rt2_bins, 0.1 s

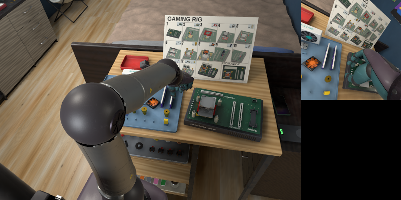R 494 -37 140, 2 5 -100, 97 -24 1, 25, tips 15 27 124, 23 67 125, 6 67 126, -10 40 66, -22 39 60. Base. Camera -109 -193 774, 62 28 -73, 33 -94 -8

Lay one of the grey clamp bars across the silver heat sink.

0 132 146 124 125 128 136 188 128 128 128 128 128 128 128 128 128 128 128 128 128 128 128 128 128 128
